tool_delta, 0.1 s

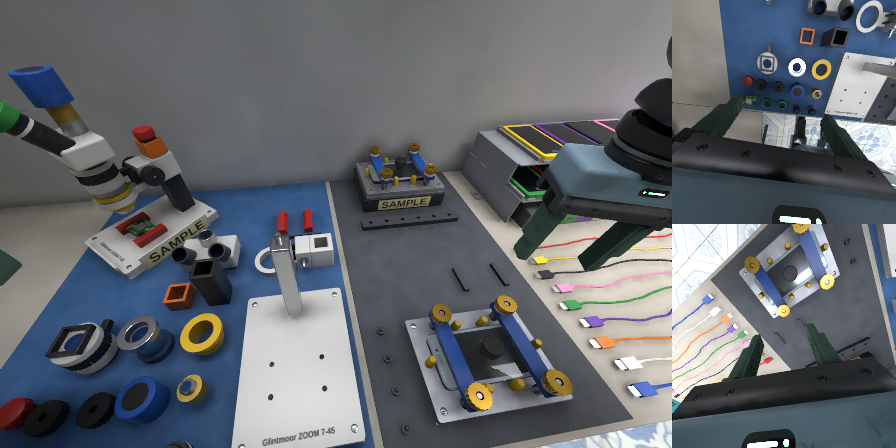R 259 231 183, 0 100 1, -97 0 22, 60. L -305 147 103, -1 100 1, 100 1 3, 110. Base. Camera 412, 0 71 71, 100 0 0

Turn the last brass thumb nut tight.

done
